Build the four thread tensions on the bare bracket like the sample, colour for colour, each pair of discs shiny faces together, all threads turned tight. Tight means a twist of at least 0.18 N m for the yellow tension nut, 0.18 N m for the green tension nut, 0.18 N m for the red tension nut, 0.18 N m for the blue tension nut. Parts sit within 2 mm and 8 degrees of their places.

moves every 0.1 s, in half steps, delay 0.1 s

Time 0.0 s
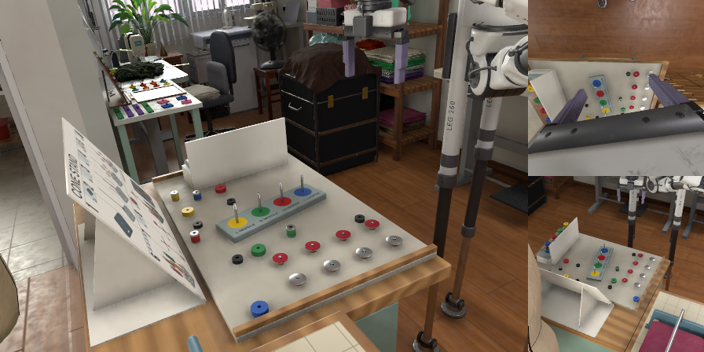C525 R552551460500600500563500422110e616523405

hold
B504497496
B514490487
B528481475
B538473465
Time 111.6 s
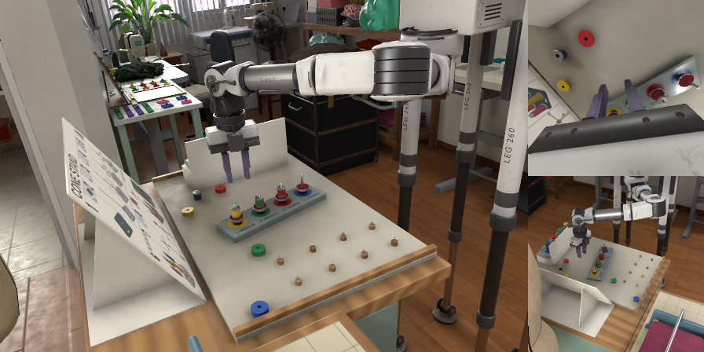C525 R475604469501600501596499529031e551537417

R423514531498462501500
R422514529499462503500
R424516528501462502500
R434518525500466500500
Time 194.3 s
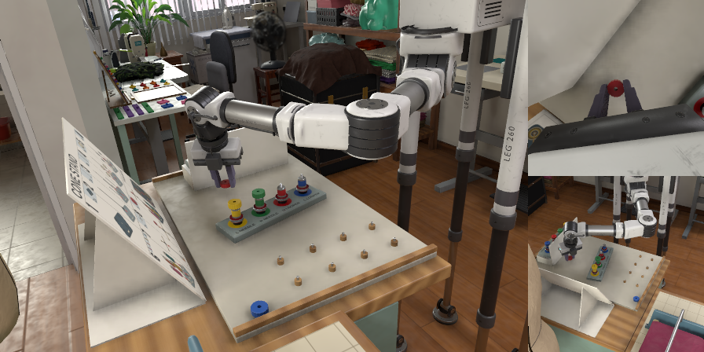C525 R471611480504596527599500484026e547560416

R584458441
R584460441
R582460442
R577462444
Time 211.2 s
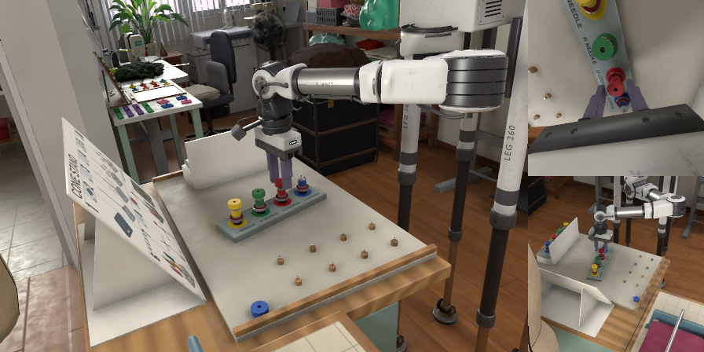C525 R502605459500600500429500571038e575539408

R500500500502386499500e501480506
R500500500502386499500
R500500500500386500500
R500500500500384500500
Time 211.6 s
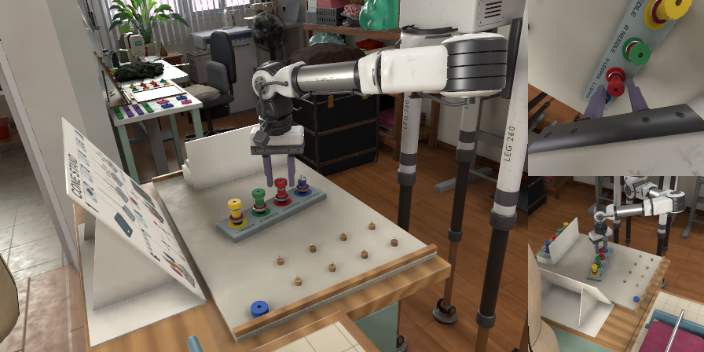C525 R502605459500600500400500505038e575535409

R500500500500392500462e499478507
R499500498500432500500
R500500500500474500500
hold
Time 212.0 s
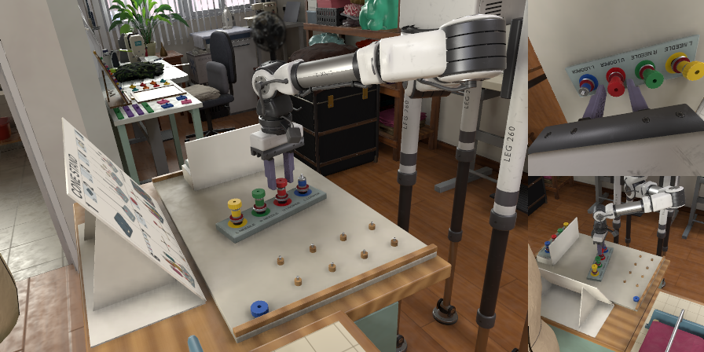C525 R501605459500600499421499439038e575530410

hold
hold
hold
hold
R500500500500546500500
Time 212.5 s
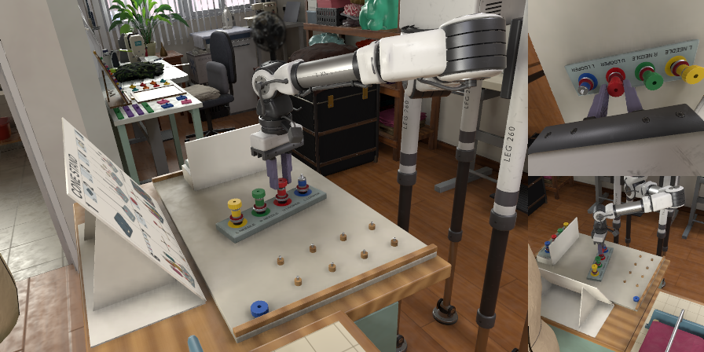C525 R501605459499600499422499438027e575530411

R500500500500594500500
R500500500500614500500
R500500500500614500500
R500500500500614500500
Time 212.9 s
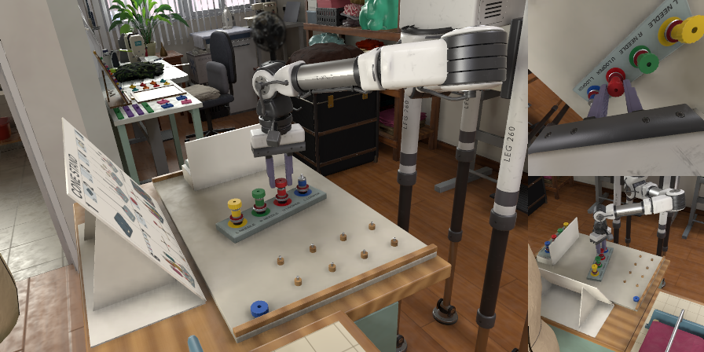C525 R502605459499600500400499496027e576534409

R500500500500616500500
R500500500500616500500
R500500500500614500500e497528495
R500500500500614500500
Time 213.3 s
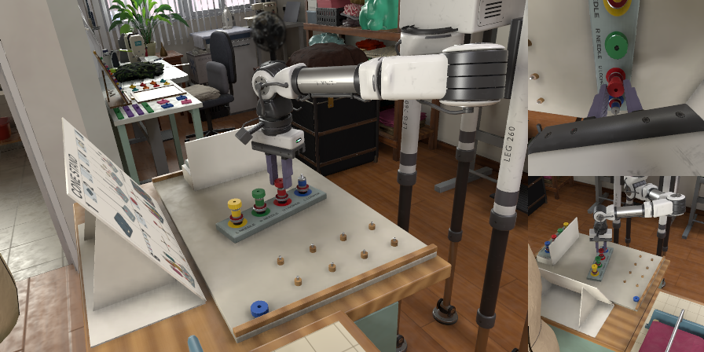C525 R502605459500600500430500572027e575539408

R500498500500616500500
R500498500498616501500
R500498500498616501500
R500498500500614500500
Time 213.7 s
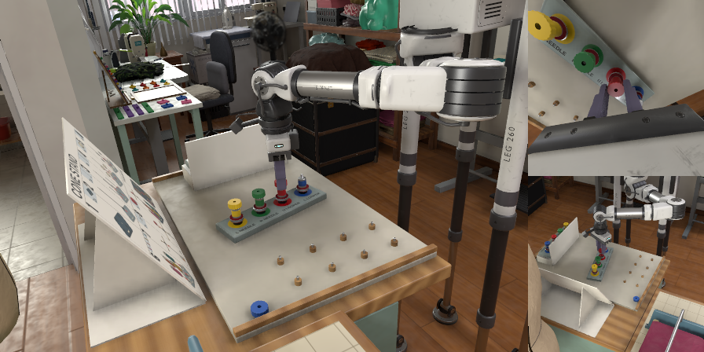C525 R502605459500600500506500600027e575544407

R500498500500614500500e495526498
R500498500500616500500
R500498500500616500500
R500498500500614500500
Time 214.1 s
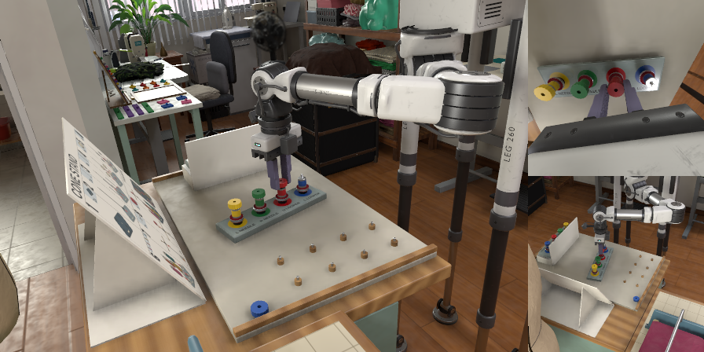C525 R502605459500600500584500554027e574550406

R500498500500614500500
R500498500500616500500
R500500500500616500500
R500498500500616500500
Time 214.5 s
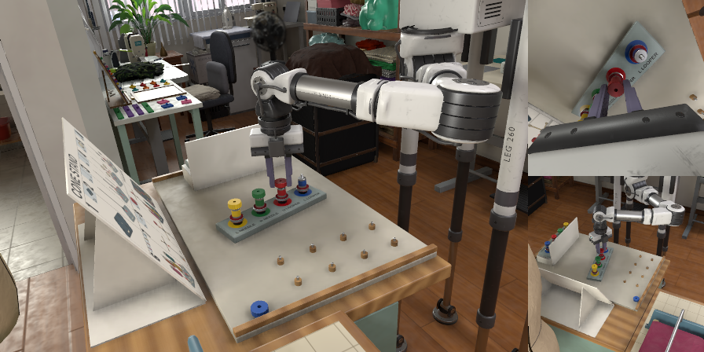C525 R502605459501600500599499484026e574552406

R500498500500614500500
R500498500500614500500
R500498500500616500500
R500498500500616500500
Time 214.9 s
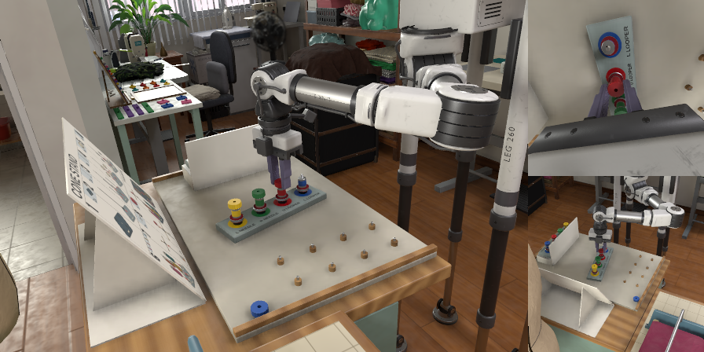C525 R501605459501600500555499416026e573555406

R500498500500614500500e499520498
R500498500499614503500
R500498500501608502511
R500498500500570500500
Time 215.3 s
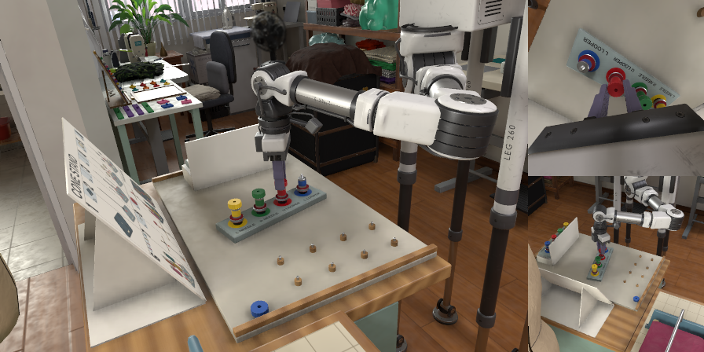C525 R501605459500600500475500403026e573558406

hold
R500500500500504500500
R500500500500492500500
R500500500500454500500
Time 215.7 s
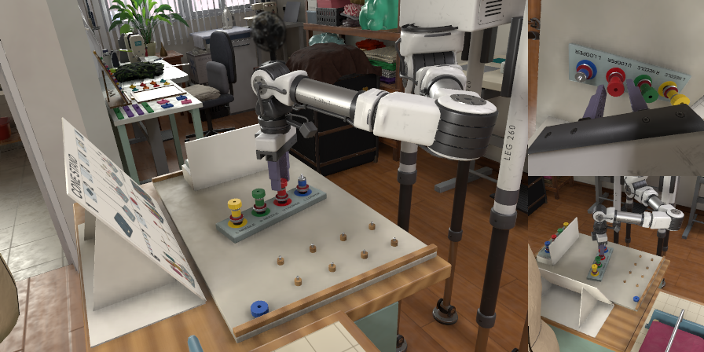C525 R501605459500600500456500410037e573559406

R501500502500412500500
R503500501500390500500
R502500499500386500500
R500500500500384500500
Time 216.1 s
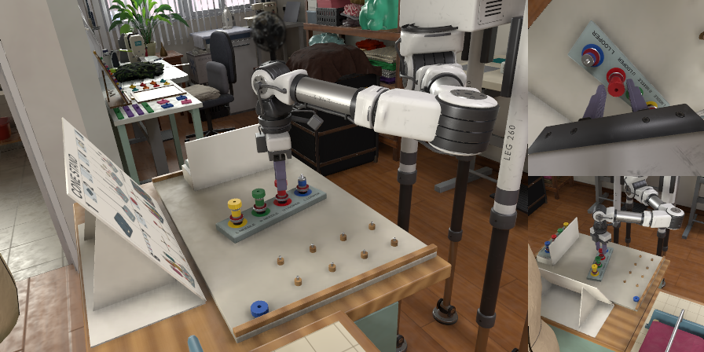C525 R502605459500600499517499401037e573557406

R500500500502384499500e504498498
R500500500503386501500
R499500498500386500500
R500500500500386500500
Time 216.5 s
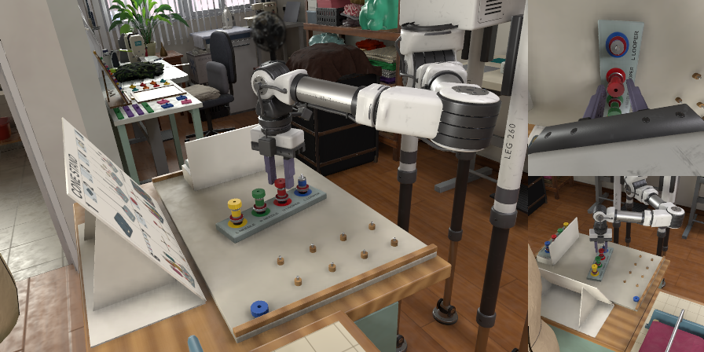C525 R502605459500600500584500446037e573555406

R500500500500384500500
R500500500500384500500
R500500500500386500500
R501500502502386499500
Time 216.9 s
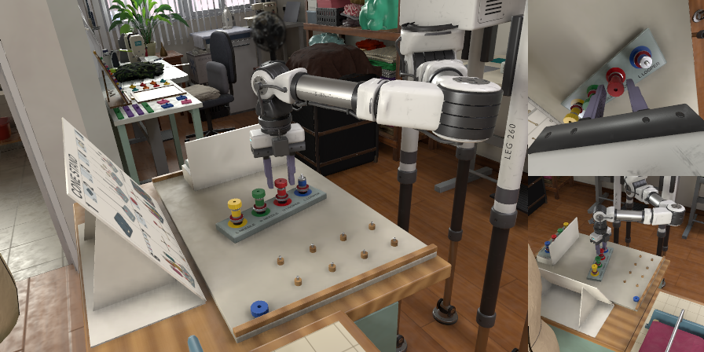C525 R502605459500600500596500527037e574552406

R501500502502386499500
R498500501500384500500
R499500498500384500500
R500500500500386500500
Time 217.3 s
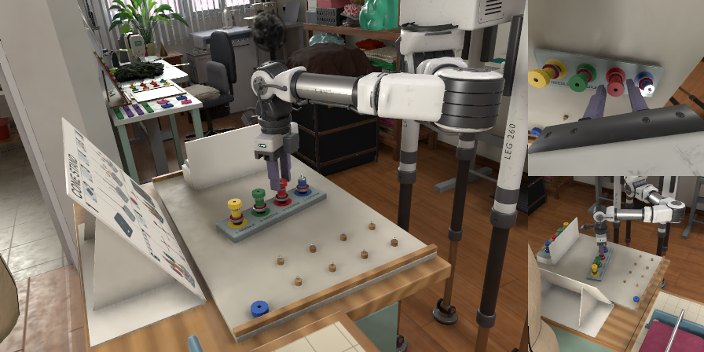C525 R502605459500600500545500589037e574548406

R500500500500386500500
R499500503500386500500
R500500500500384500500
R500500500500384500500
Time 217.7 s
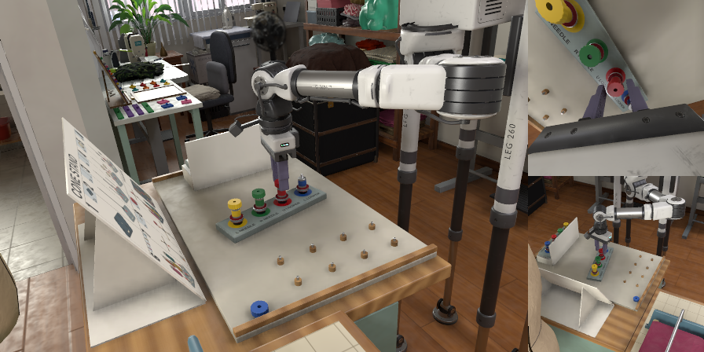C525 R502605459500600500464500593037e575543407

R500500500500386500500
R500498500500386500500
R500498500500386500500e506478506
R500500500501386502500
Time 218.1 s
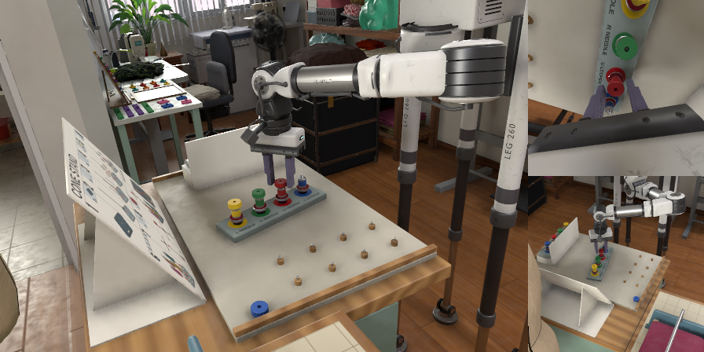C525 R502605459500600500407500536037e575538408

R500500500500384500500
R499498498502384499500
R500500500502392499463e499476507
R500500500500432500500
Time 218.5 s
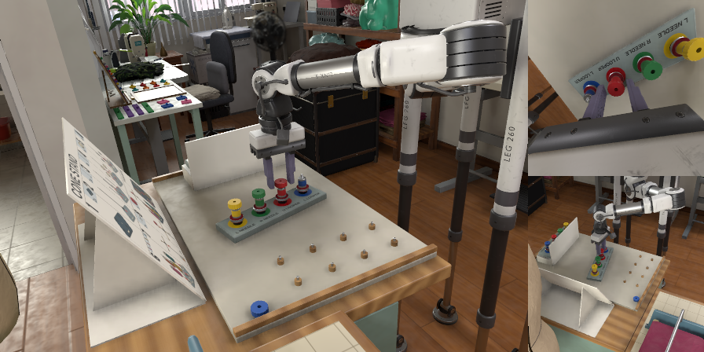C525 R502605459500600500415500448037e575531410

R500502500500474500500
R500500500
hold
hold
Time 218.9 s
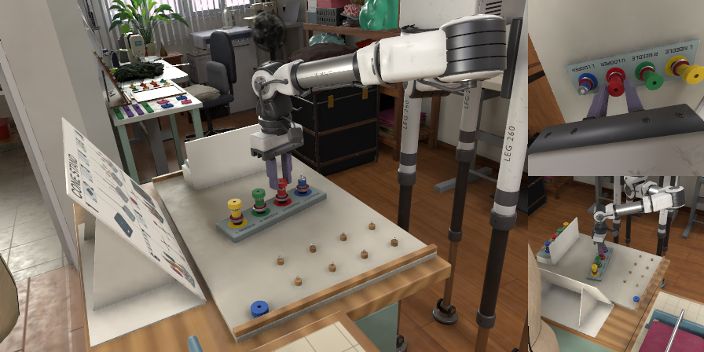C525 R501605459500600500422500438028e575530410

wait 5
R503498501
hold
hold
R503498501500550500500
R503498501500600500500
R503498501500622500500
